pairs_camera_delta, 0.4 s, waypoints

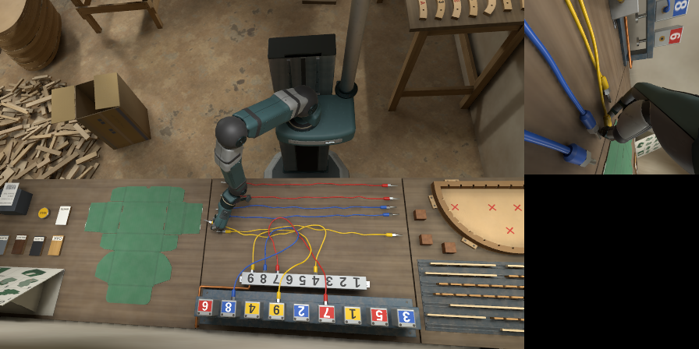R -207 212 1442, -50 28 82, -18 90 -41, 8, tips 11 30 124, 15 62 126, 6 43 74. Base. Camera 1388, -14 -37 -92

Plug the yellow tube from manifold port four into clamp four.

position x=+1 y=+8 z=+8 rotation rx=-0.2 ry=+0.4 rz=+0.0 grip=-8 thumb thumb_x=+4 thumb_y=+4 thumb_z=-1 index index_x=+0 index_y=-4 index_z=-1 middle middle_x=+0 middle_y=+0 middle_z=+0 | base forward=+0 left=+0 turn_left=+0.0
